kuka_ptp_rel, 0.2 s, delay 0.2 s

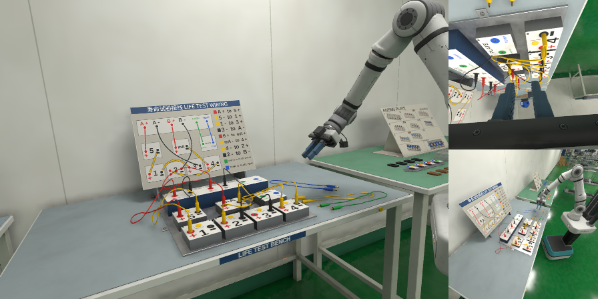R joints 31 25 118 66 59 44, 546 -92 193, 43 65 -62, -83 55 0, 23. Torso joints 512. Base. Camera 225 874 421, 58 -79 -19, -81 -58 -7

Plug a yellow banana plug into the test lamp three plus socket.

PTP_REL {A1 0.09, A2 5.75, A3 0.09, A4 5.16, A5 -0.57, A6 -7.67}
